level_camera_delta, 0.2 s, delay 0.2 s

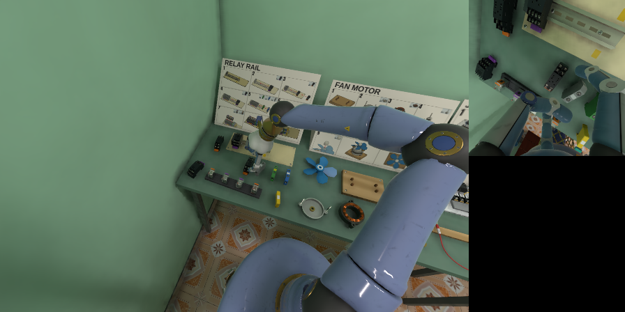R 59 605 461, -31 94 13, 85 33 -41, 80, tips 0 28 102, 51 29 147, -50 29 146. Base. Head 20 53. Camera 686, 0 80 60, 100 0 0

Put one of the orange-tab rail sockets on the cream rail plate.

R498504501500500500499t500500500i500500500m500500500 B500500500
